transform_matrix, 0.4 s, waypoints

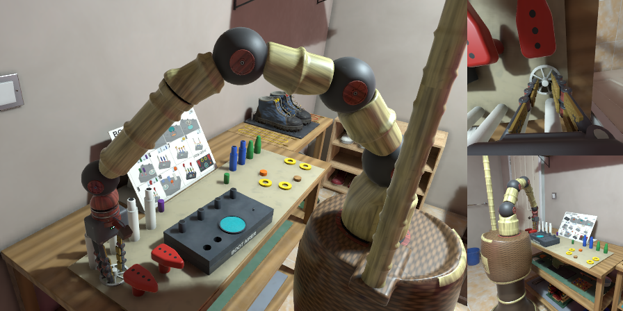R 549 424 36, -1 -1 -100, 3 100 -1, 30. Camera -85 816 741, 51 -73 -45, -80 -60 6
matrix: -0.999 0.031 -0.005 0.549 0.032 0.999 -0.011 0.424 0.005 -0.011 -1.000 0.036; gripper: 0.030

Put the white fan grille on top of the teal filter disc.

matrix: -1.000 0.030 -0.006 0.549 0.030 1.000 -0.007 0.424 0.005 -0.007 -1.000 0.037; gripper: 0.007
